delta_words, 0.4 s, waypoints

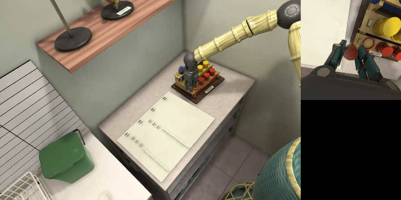R 116 965 858, 0 100 0, 76 0 65, 36. Base. Camera 1123, -13 77 62, 99 16 0

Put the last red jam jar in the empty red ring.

R right 39 down 15 away 59 tipaway 0 close 4 B500500500
